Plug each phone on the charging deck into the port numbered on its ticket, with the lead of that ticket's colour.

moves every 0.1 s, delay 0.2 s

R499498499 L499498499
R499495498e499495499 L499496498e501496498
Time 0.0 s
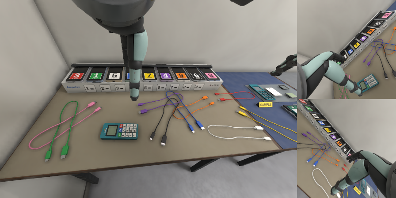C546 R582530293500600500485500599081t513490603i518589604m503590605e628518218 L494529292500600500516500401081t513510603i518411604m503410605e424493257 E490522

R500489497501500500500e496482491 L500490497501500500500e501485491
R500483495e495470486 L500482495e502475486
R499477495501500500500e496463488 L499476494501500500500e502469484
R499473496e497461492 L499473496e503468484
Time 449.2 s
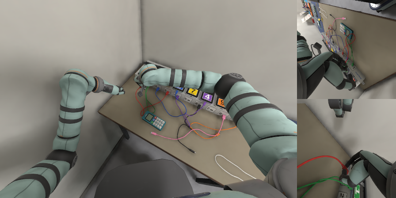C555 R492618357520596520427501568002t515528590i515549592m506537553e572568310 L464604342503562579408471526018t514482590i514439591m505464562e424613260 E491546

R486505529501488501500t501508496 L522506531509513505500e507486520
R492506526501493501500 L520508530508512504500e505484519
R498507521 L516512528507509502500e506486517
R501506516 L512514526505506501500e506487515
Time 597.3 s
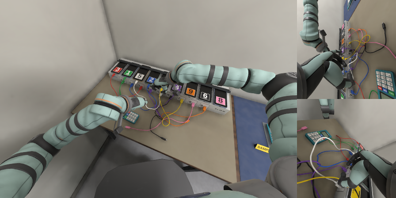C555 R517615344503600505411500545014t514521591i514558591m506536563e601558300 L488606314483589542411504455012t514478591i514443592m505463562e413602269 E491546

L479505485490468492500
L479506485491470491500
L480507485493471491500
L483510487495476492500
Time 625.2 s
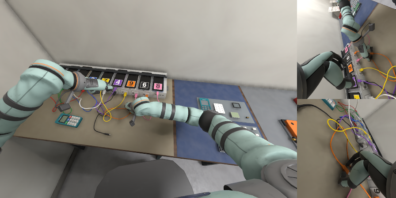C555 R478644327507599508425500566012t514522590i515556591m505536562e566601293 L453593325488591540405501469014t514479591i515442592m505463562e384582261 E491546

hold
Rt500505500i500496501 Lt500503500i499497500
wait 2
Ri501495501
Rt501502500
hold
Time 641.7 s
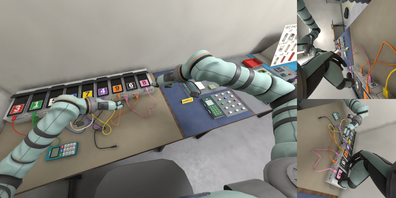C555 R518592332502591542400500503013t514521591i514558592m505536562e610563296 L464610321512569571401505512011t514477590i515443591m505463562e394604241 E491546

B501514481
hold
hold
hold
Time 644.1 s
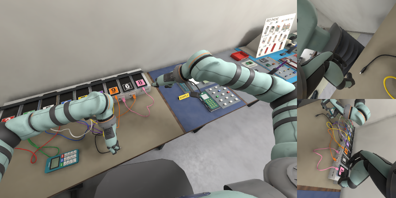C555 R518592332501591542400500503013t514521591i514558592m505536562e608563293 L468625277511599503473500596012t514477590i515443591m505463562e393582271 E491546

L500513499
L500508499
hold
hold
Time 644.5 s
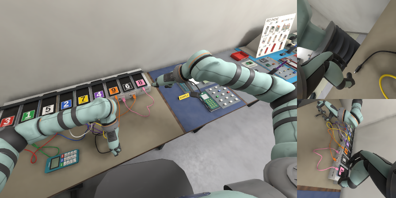C555 R518592332501591542400500503013t514521591i514558592m505536562e609563293 L468632277510599502474501597012t514477590i515443591m505463562e395587269 E491546

hold
L497505499500498500500t499504500i499497500
L495512498500496500500e497511488
L494515498501495500500t500503500
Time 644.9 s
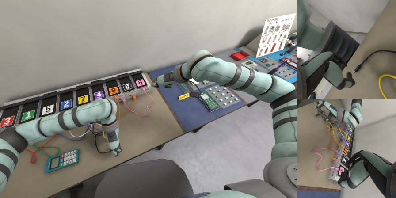C555 R518592332501591542400500503013t514521591i514558592m505536562e609563293 L468633277510599502474500597012t514478590i515443591m505463562e395587269 E491546

L495515498501496500500
L497513499
L499510501
L499505504
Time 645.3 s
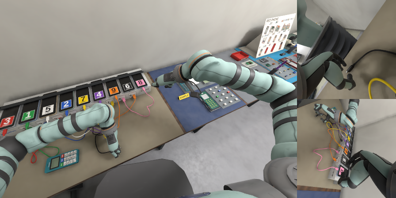C555 R518592332501591542400500503013t514521591i514558592m505536562e609563293 L466640276510599503468500595016t514481590i514440591m505463562e394592264 E491546

L498501505500500500500
L498499505
L498498504
hold
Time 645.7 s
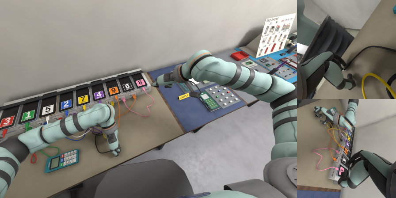C555 R518592332501591542400500503013t514521591i514558592m505536562e608563293 L465642278510599503468500595017t514481590i514440591m505463562e394593263 E491546

hold
L500499499
hold
hold
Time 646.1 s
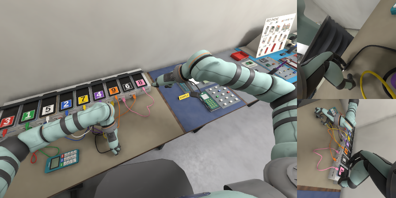C555 R518592332501591542400500503013t514521591i514558592m505536562e609563293 L465642279510599503468500595017t514481590i514440591m505463562e394593264 E491546

hold
L501496496t500498500i500502500
L502494492t500495499i501505499m500500499
L502495491t500491498i501509497m500500497
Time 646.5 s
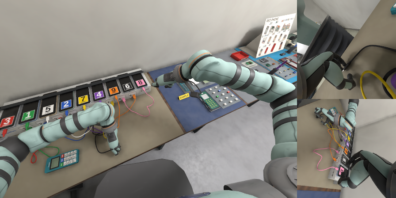C555 R518592332501591542400500503013t514521591i514558592m505536562e609563293 L465642279510599503468500595017t514481590i514440591m505463562e395593264 E491546

L501498492t500501500i500499500m500500501
L501503494t500503501
L500508497m500500502
L500507499
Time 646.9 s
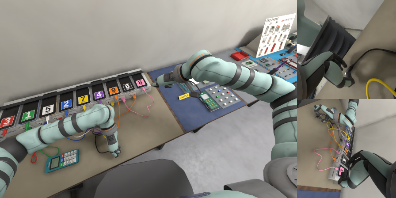C555 R518592332501591542400500503013t514521591i514558592m505536562e609563293 L466641276510599503468500595010t514476590i515445590m505464561e394592263 E491546

L500504499
hold
hold
Lt500497500i500502501
Lt500495500i500504501
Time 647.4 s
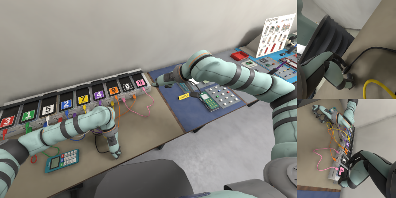C555 R518592332501591542400500503013t514521591i514558592m505536562e608563293 L466644276510599503468500595015t514480590i514442590m505464562e394594262 E491546

hold
Li500504501
Li500504501
hold
Lt500498500i500504501
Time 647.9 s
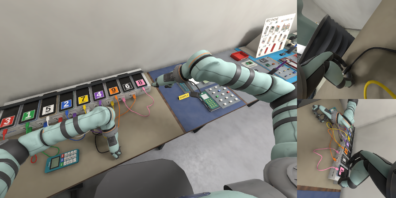C555 R518592332501591542400500503013t514521591i514558592m505536562e608563293 L466644276510599503468500595010t514476590i514443591m505464562e394594262 E491546

Li500504501
Lt500498500
Lt500498500i500505500
Li500500501
Lt501498500
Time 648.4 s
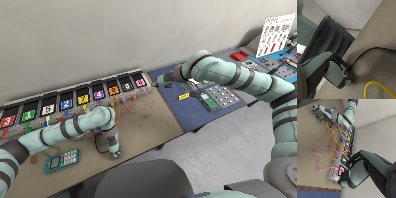C555 R518592332501591542400500503013t514521591i514558592m505536562e608563293 L466644276510599503468501595006t514473590i515445591m505464562e394594262 E491546

hold
hold
Lt500498500
hold
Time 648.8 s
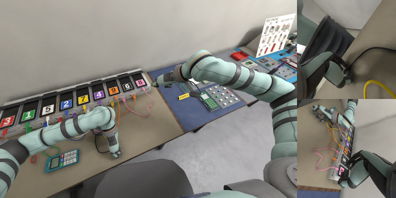C555 R518592332501591542400500503013t514521591i514558592m505536562e608563293 L466644276510599503468501595005t515471590i515445591m505464562e394594262 E491546

Lt500498500
Lt500498500
hold
Lt500498500
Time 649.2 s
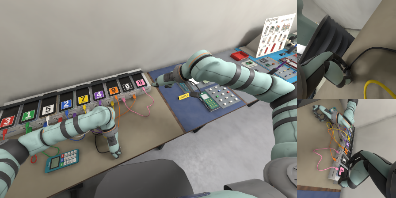C555 R518592332501591542400500503013t514521591i514558592m505536562e608563293 L466644276510599503468501595003t515470590i515445591m505464562e394594262 E491546

hold
Lt500498500
hold
Lt500498500
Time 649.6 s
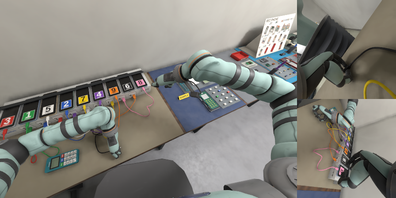C555 R518592332501591542400500503013t514521591i514558592m505536562e608563293 L466644276510599503468501595002t515468590i515445591m505464562e394594262 E491546

Lt500498500
hold
Lt500498500
hold
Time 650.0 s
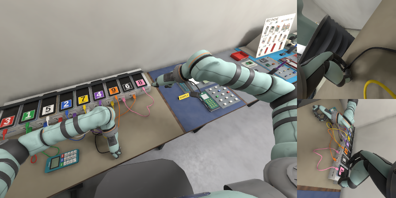C555 R518592332501591542400500503013t514521591i514558592m505536562e608563293 L466644276510599503468501595000t515467590i515445591m505464562e394594262 E491546

Lt500498500
Lt500498500
Lt500499500
Lt500500499i500503500m500500499
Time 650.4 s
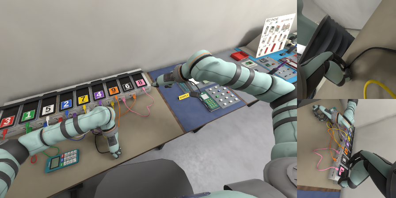C555 R518592332501591542400500503013t514521591i514558592m505536562e608563293 L466644276510599503468501595000t515465590i515445591m505464562e394594262 E491546

Lt501497497i501506498m500500497
Lt501495496i501508497
Lm500500497
Li501505499m500500497
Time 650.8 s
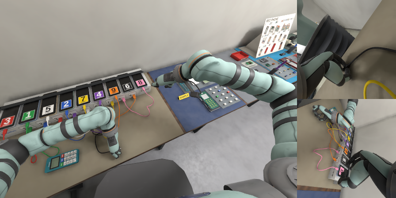C555 R518592332501591542400500503013t514521591i514558592m505536562e608563293 L466644276510599503468500595000t515464589i515447590m505464561e394594262 E491546

hold
L499499500m500500497
L499497501
L500493500m500500497
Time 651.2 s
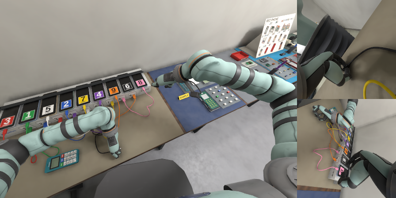C555 R518592332501591542400500503013t514521591i514558592m505536562e608563293 L466644276510599503468500595000t515464589i515447590m505463557e394594262 E491546

L501488500
L501481500t500497499i500503499m500500498
L502474501t500499500i500501500m500499499
L506468504e501485514
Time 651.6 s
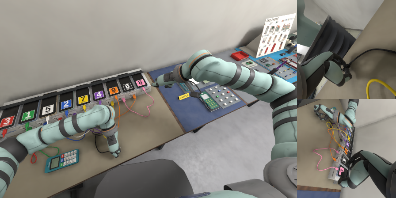C555 R518592332501591542400500503013t514521591i514558592m505536562e609563293 L466640276510599503468500595000t515464589i515448590m505463554e394593263 E491546

L509465507i500502499
L511467508i500502499m500500501
L511472509t500498499i500503499
L509480508t500499499i500501499
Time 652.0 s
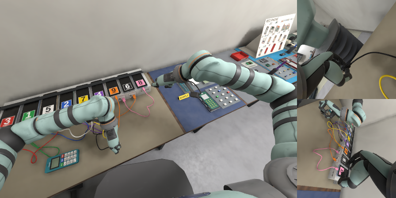C555 R518592332501591542400500503013t514521591i514558592m505536562e609563293 L469627279510599504468500595000t515464589i515448591m505463554e394586269 E491546

L507488506t500498499
L504494502i500502499
L501497500i500502500
hold
